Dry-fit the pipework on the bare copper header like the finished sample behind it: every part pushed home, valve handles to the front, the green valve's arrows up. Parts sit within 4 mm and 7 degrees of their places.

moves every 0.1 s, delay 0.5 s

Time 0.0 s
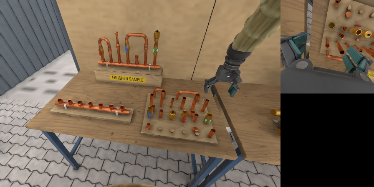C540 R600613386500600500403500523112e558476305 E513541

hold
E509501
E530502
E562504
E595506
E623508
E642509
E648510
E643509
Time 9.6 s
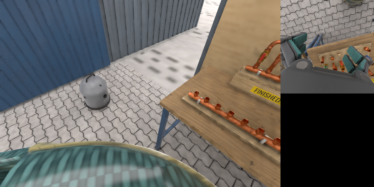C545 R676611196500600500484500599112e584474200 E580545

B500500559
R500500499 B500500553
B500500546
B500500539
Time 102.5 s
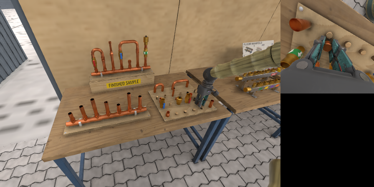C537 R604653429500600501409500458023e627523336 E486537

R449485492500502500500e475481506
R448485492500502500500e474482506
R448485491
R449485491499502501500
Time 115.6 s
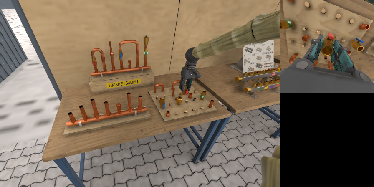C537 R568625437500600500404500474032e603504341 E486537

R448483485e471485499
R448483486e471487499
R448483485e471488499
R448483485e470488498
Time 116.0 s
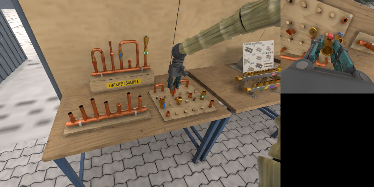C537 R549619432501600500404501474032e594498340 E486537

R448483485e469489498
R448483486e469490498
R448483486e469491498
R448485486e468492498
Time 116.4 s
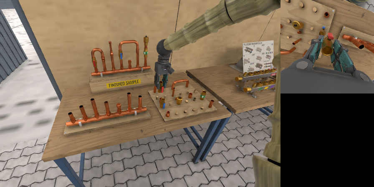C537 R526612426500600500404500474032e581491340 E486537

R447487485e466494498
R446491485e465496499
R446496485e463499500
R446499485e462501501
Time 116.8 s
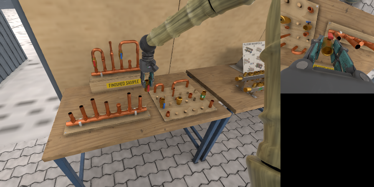C537 R504605420500600500404500474032e568486339 E486537

R446500484e462502501
R446499485e462503500
R445498485e462504499
R446499485e461506499
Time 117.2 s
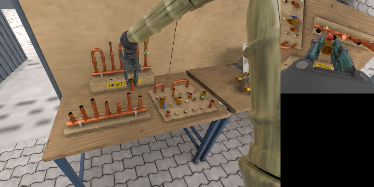C537 R481600414500600500404500474032e553483338 E486537

R446500484e461507498
R446500484e461508497
R446500485e461510497
R446504485e460513498
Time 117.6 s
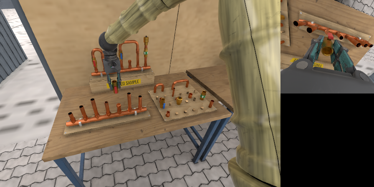C537 R454600407500600500404500474032e531484338 E486537

R447510485e459516499
R449517486
R452522486
R455524488
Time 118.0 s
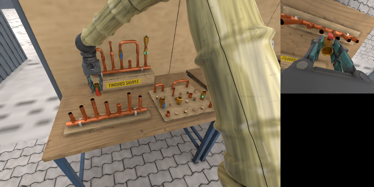C537 R434600402500600500404500474032e519487337 E486537

R460523489
R472519492
R484514496
R494507499
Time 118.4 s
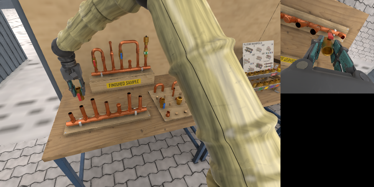C537 R411604396500600500404500474032e501493336 E486537

R499502500
hold
hold
hold
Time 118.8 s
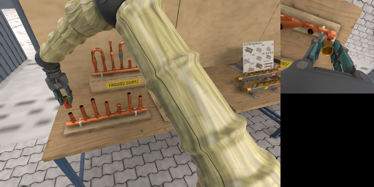C537 R393615391500600500404501473032e485503335 E486537

hold
R502499500
hold
hold
hold
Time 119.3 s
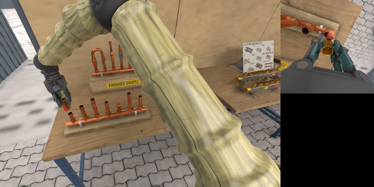C537 R392616391500600500404500474032e484504336 E486537

R503502495e503499502
R506505490
R507508491
R504509493
R502509496
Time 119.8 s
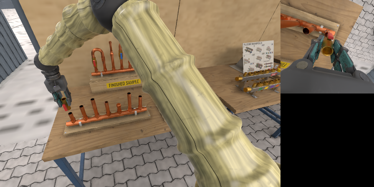C537 R392616391500600500404500474032e485504336 E486537

R500509499
R500509500
R500510500
R500510500
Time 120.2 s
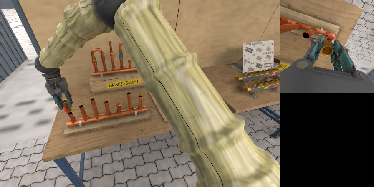C537 R394619388500600501404500474032e486502336 E486537

R500509500
R500505500
hold
R500503500
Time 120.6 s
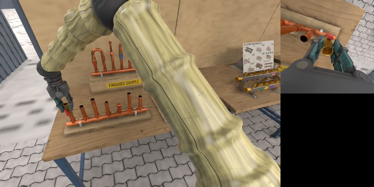C537 R394623387500600500404500474032e485504336 E486537

hold
R500499500
hold
hold
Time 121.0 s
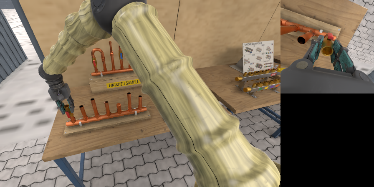C537 R394626387500600500404500474032e484505337 E486537

hold
R500500500500500500516
hold
hold
hold
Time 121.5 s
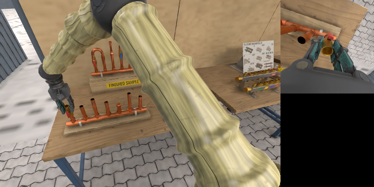C537 R395626387500600500404500474032e484505337 E486537

hold
R500497499
R500493499
R500487499
R501481500
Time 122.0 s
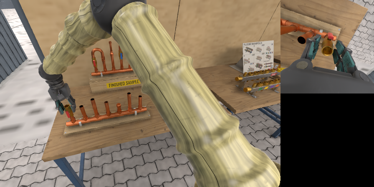C537 R395626387500600500404500474049e484505337 E486537

R504475501
R508473503500500500497
R520477508
R533485513e528487506
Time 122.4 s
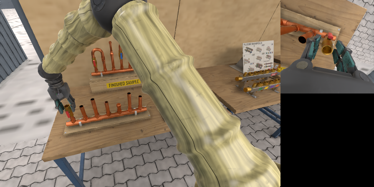C537 R394624387500600500404500474049e484504336 E486537

R544492517e534488510
R549495520e536488509
R551497520e536489509
R550499519e536491509
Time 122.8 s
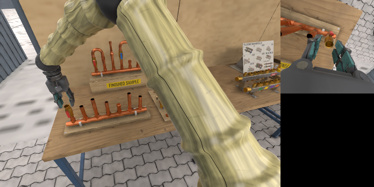C537 R399613389500600501404500474046e490498334 E486537

R551500520e535493508
R551500520e535494507
R551499520e535495507
R550499520e535496507
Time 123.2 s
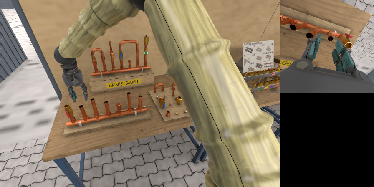C537 R416610395500600500404500474046e501493337 E486537

R550500520e535498506
R550500520e535499505
R551500520
R551499520
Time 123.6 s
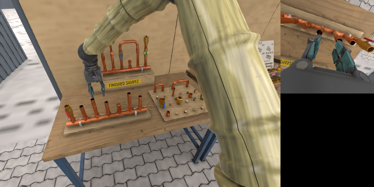C537 R438610404499600500404500474046e518490340 E486537

R551499520
R550500520e534503504
R549505520e534506506
R549511520e531509507
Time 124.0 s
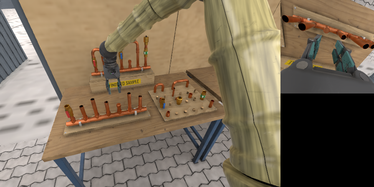C537 R460610412500600500404500474046e534489343 E486537

R547517519e527511508
R545522518e525514509
R544525517e523515510
R544526517e523516510
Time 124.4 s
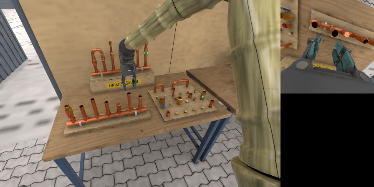C537 R482610421499600500404500474046e549489344 E486537

R544525518e523517510
R544525518e523518509
R544526517e522520509
R543526517e521520509
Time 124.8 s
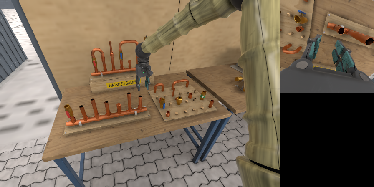C537 R503619429500600500404500474046e562494347 E486537

R535529514e516521510
R523532509e509520511
R512529505
R504521502
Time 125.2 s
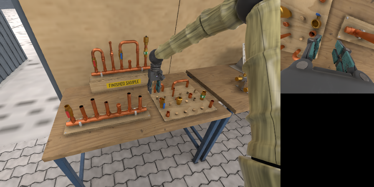C537 R522630437500600500404500474046e572502352 E486537

R500512499
hold
hold
hold
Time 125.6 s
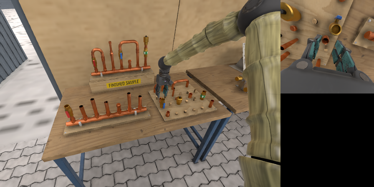C537 R536643442500600500404500474046e579511356 E486537

hold
hold
hold
R498499500
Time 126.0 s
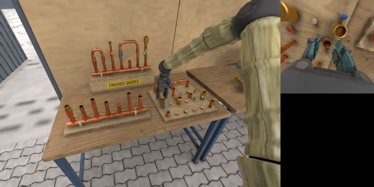C537 R536648442500600500404500474046e579514358 E486537

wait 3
R501507500
R501515500
R501520500
R500519500
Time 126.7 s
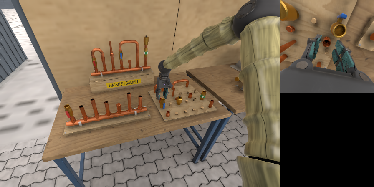C537 R536647442500600500404500474046e579514358 E486537

R500515500
R499510500
R499504500
hold
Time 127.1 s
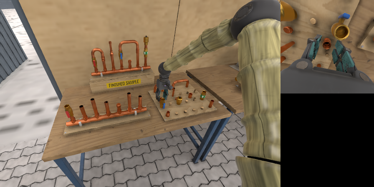C537 R536652442500600500404500474046e578516359 E486537

hold
R500499500500500500460
R500500500500500500460
R500500500500500500460
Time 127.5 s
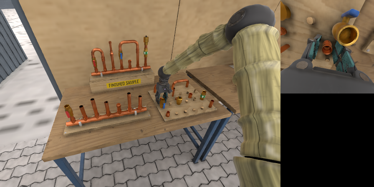C537 R536658442500600500404500474046e577519362 E486537

hold
R500498499
R500492499
R499484500e505493495
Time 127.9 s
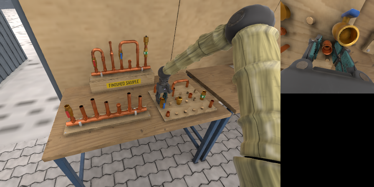C537 R536658442500600500404500474032e577519362 E486537

R499474500e507488492
R499468499e505484489
R495462497e502480487
R489459495e499478486
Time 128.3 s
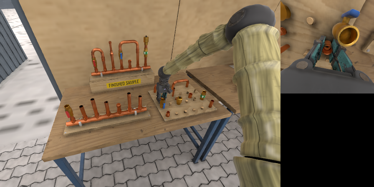C537 R536657442500600500404500474023e577519362 E486537

R476462491e491478488
R465470486e483480491
R458475484e477480492
R455475483e476481492
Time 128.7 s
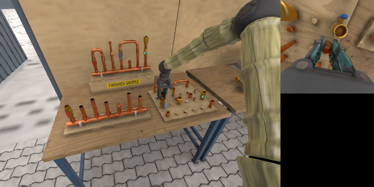C537 R536646442500600500404500474023e579514358 E486537

R455475482e476483492
R455475482e477484491
R455476482e476485491
R455476482e476485491
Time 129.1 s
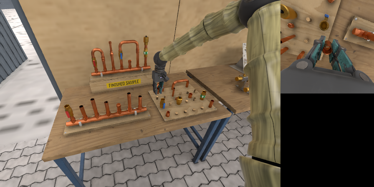C537 R525631438500600500404500474023e576505353 E486537

R455476482e475486491
R455479482e474488492
R453485482e472492493
R452490481e470494495
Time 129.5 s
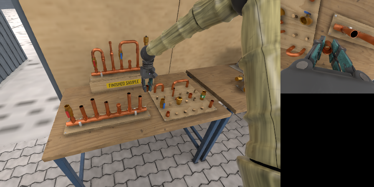C537 R505621430500600500404500474023e565497349 E486537

R451495480e468496496
R450497481e467498497
R450498480e466500497
R450498481e466501496
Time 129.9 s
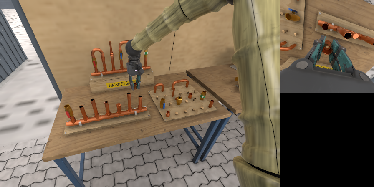C537 R483611422500600500404500474023e550490344 E486537

R451498480e466501495
R450498480e466502495
R450498481e466503494
R450499480e465505494
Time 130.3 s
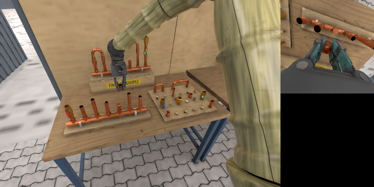C537 R461609414500600500404500474023e536488343 E486537

R451500481e465506494
R451502481e465508495
R456509482e467511496
R462515485e470513498
